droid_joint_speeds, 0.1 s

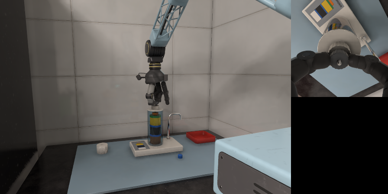R joints -8 45 -10 80 8 55 43, 844 27 248, 0 0 -100, 69 -73 1, 24, tips 0 -25 157, 30 96 175, 0 22 159, -30 100 174. Torso joints 605. Camera -33 414 415, 93 -35 -13, -36 -93 -1

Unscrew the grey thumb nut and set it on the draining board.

[0.22, 0.00, 0.39, -0.01, -0.40, -0.01, -1.51, 0.94, 0.000, 0.000, 0.000, 0.000, 0.000, 0.000, 0.000, 0.000, 0.000, 0.000, -0.017, 0.010, 0.000]
